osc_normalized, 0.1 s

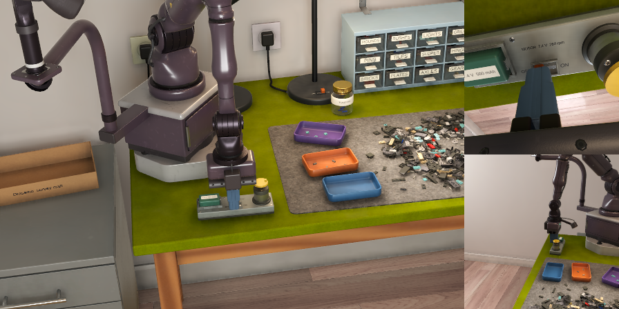R 229 -171 745, 0 0 -100, 84 55 0, 0. Camera 903 -1288 1651, -44 73 -52, 87 48 -6

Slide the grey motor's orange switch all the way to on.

[0.014, 0.014, 0.000, 0.000, 0.000, 0.000, 1.00]
